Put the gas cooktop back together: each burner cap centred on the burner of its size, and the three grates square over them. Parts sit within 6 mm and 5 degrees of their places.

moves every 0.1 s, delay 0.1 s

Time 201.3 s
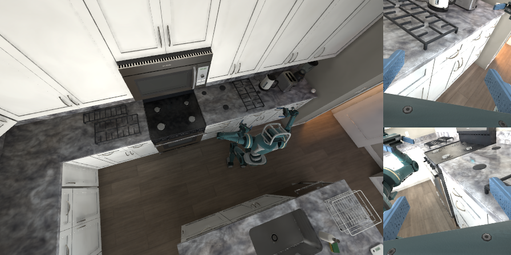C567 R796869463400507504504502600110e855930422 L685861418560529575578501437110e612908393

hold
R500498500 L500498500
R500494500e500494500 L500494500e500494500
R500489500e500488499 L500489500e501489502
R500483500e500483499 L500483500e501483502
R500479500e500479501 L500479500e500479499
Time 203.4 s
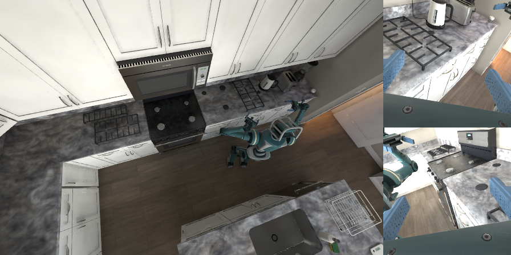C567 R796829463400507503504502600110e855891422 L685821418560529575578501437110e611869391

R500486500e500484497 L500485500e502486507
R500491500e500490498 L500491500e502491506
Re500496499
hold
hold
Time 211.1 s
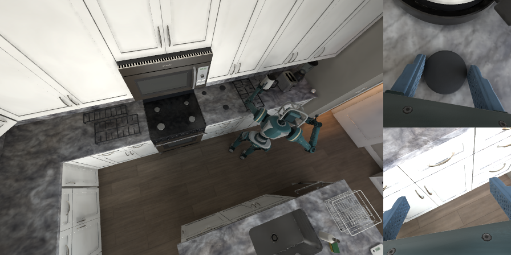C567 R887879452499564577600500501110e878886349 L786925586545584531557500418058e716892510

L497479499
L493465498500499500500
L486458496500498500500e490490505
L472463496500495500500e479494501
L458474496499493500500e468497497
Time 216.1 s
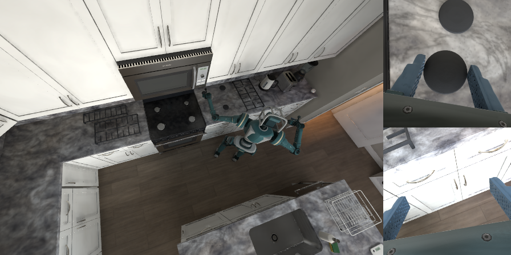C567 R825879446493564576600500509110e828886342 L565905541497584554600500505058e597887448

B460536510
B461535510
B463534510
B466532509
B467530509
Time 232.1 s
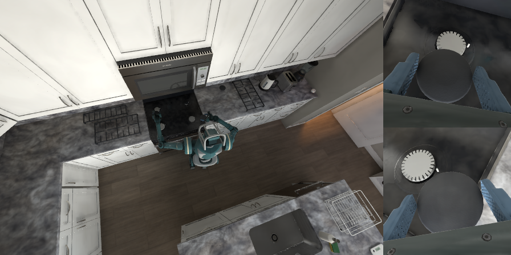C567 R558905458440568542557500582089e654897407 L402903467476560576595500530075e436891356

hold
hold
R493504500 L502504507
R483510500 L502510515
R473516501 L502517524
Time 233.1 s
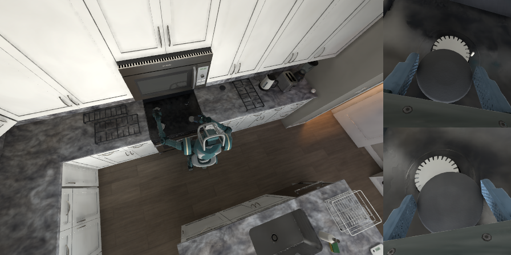C567 R537917458439568541556500583089e637904410 L401915481475561576595499531075e442894371

R491505499 L501505508
hold
hold
hold
hold
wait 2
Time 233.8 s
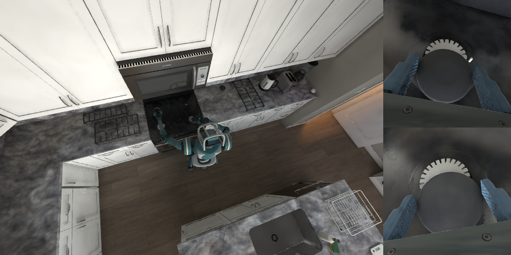C567 R532920457439568541556500583089e632906410 L401919486474560576595500532075e444894375

L499499499
hold
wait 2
R494500504 L499501506
R488502507 L497503513
R483503509 L495505518
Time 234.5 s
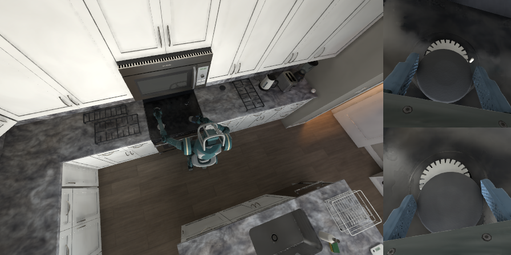C567 R530921458439568541556500583089e630906411 L400919487474560576595500532075e445893379

R482503510 L495505518
R486505508 L496506514
R491508505 L498507509
R495507503 L499507505
R499505501 L500506501
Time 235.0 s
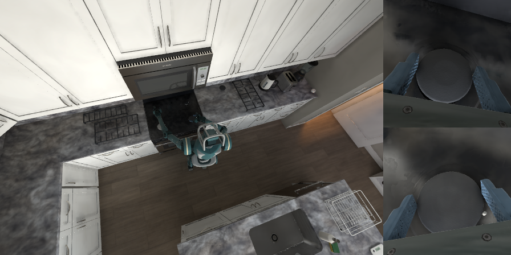C567 R523924462439568541556500583089e623906412 L398923495474560576595500532075e449889387

R500503499
hold
hold
R500500500
R500500500500500500515 L500501500499500500519
hold
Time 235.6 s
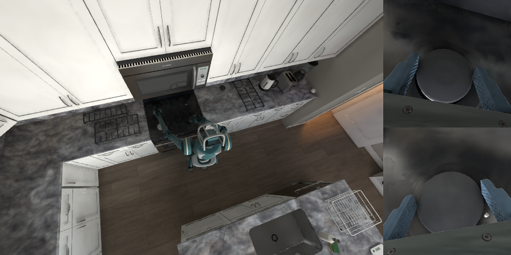C567 R522925463439568541556500583089e623906412 L398924495474560576595500532075e449888388

hold
hold
hold
hold
R501499500
R502491499 L500496499
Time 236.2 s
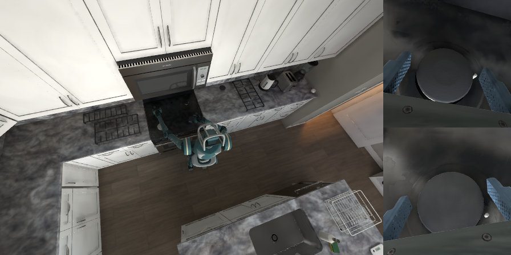C567 R522925463439568541556500583104e623906412 L398924495474560575595500532094e450888388

R505479497 L500492498
R511467495 L500488497
R517460494 L501484496
R528460494500501500500 L502480494
R538467495500503500500 L501477493
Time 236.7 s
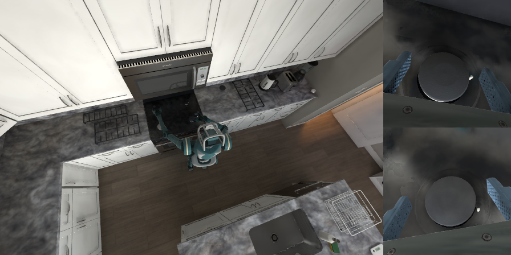C567 R527912461439567541556500583104e626902415 L398919494474560575595500532094e448888386

R546476497500504500500 L498475490
R551483498500504500500 L495477487500499500500
R553487498500504500500 L491481483500497500500
R553489497500504500500 L487484480500496500500e491502484
R553489498500504501500 L484490478500496500500
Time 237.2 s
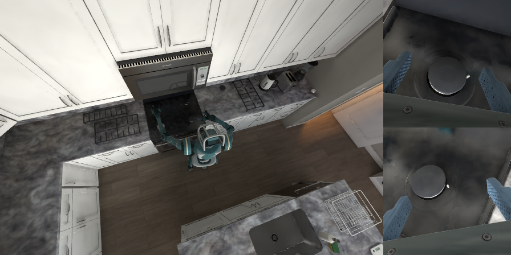C567 R552898459441567546561500579104e646897411 L397906487473560575594500534094e442888379

R553488498501504501500 L483495478500496500500
R553488498501504500500 L482498478500496500500
R553488498500504500500 L481500477500496500500
R553488498500504500500 L481501477500495500500
R553489498500504500500 L481500477500495500500
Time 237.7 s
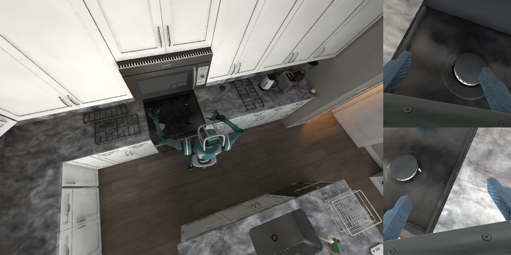C567 R584891459444566551568500573104e675885393 L387903473466560572591500542094e436888367

R553489498500504500500 L482500478500496500500
R551489497500504500500 L484500481500496500500
R545490497500503501500e526433456 L487501485500497500500
R535492498500502501500e515418465 L490501489500498500500
R530493499500502500500e504423472 L492501491500498500500
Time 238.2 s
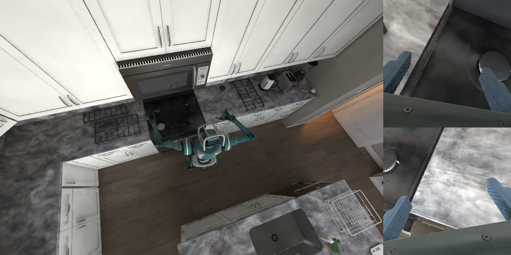C567 R609885458447565555572501569104e689862374 L379903463461560570588500548094e434888360

R528493500500503500500e498447478 L493501493
R523495500 L495500494500499500500
R512498500500501500500 L498500496
R503500500
hold
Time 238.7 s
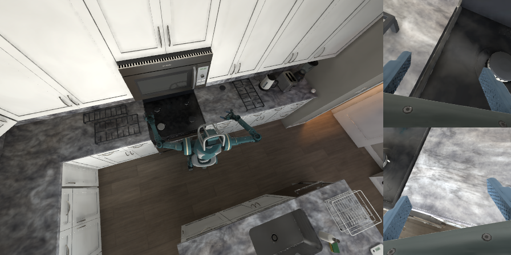C567 R622881458449564557575500566104e690837364 L376903460459560569586500550094e433887357

hold
hold
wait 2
R499500499
hold
R500500500
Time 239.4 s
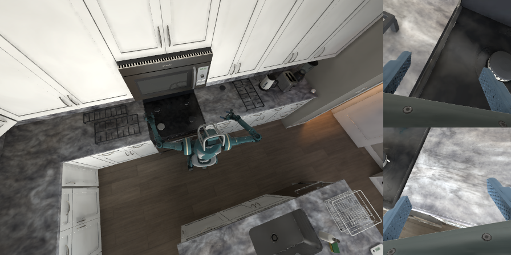C567 R622882458449564557575500566104e690837364 L376903460459560569586500550094e433887357

hold
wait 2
B501496498
B503491494
L502500501 B504487491
B506483489
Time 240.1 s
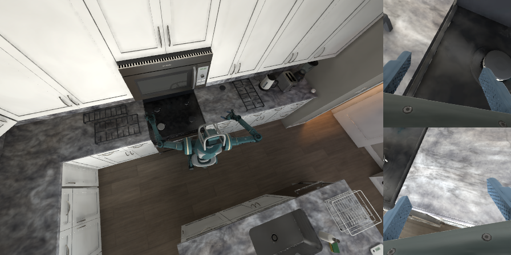C567 R626881458450564558576500565104e692837363 L380903463460560570587500549094e435887358

L500500500 B507479486
B508476484
B508473482
B509470480
B510468478
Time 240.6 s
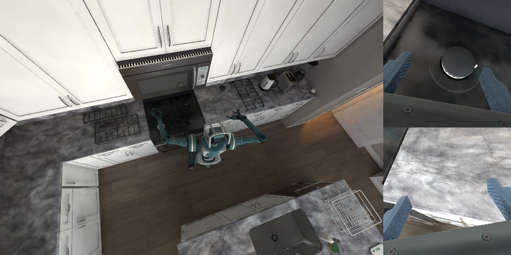C567 R645882459453564561579500561104e705837361 L400904479465560572590500544094e447887371

B511466477
B511464476
B511462475
B512462475
B512463475
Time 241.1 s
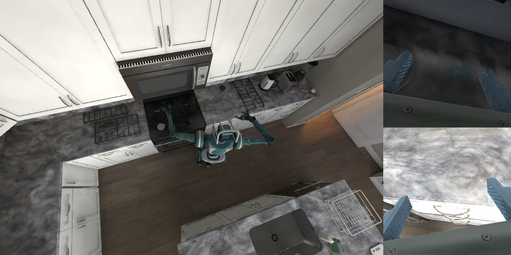C567 R678882459460564565585500552104e729837355 L437903503472560575594500535094e474887392

B511463475
L500500500 B511464476
B511465477
B511467478
B509470480
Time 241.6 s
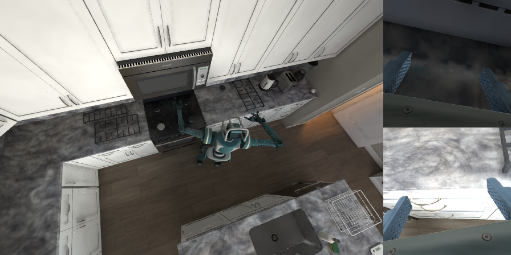C567 R708882456466564569590501544104e749837347 L471903522479560577597500526094e499887408

B508472482
B508475483
B507479485
B506482488
B505486491
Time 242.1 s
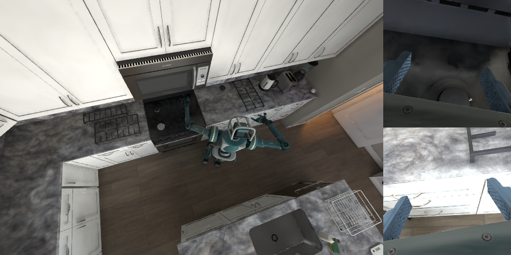C567 R726882452470564570592501539104e760837342 L494903532483560578598500521094e513887415

B503491494
B501495496
B501497498
B504496496
B508491492
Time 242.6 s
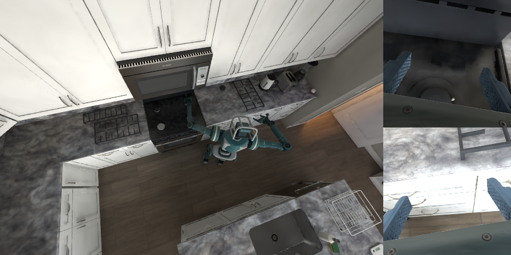C567 R732881451471564571593500538104e764837340 L501903534485560579598500519094e520887418

B513486488
B518481483
B522476479
B525472476
B528469473
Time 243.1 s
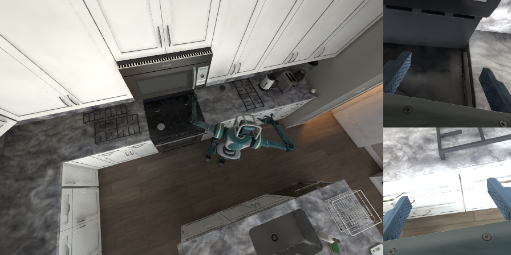C567 R749881451475564573595500532104e773837338 L523904549490560580599500513094e533887430

B531466470
B532464469
B532463469
B532463468
B532464468
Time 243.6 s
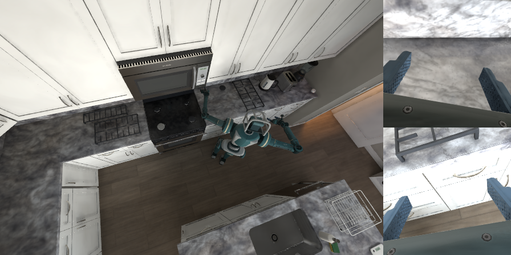C567 R782882449484564575598500521104e793837334 L570903572499560580600500501094e564887453

B531465469
B529467471
B527470474
B524474477
B520478480
